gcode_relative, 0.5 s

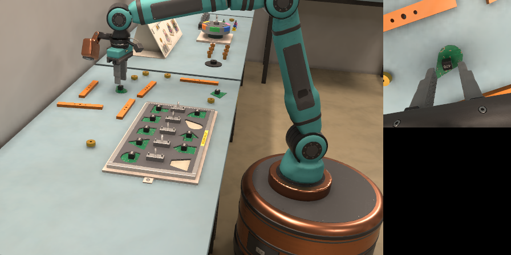R 791 120 45, 0 0 -100, 27 96 0, 34. Camera 462 1683 647, 4 -90 -44, -100 -7 6

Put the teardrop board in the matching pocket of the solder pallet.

G91 G1 X-0.4 Y0.5 Z-9.6 A0.0 B0.0 C-0.5 S34.0
